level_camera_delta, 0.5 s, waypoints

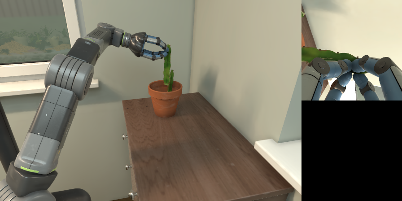R 53 201 869, 95 30 0, 21 -68 -71, 8, tips 0 -10 145, 10 0 144, -1 14 145, -11 0 146. Camera 500, -1 44 90, 100 2 0

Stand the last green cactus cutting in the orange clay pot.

R528595500497505529492t499505497i498500499m501500500r506495497
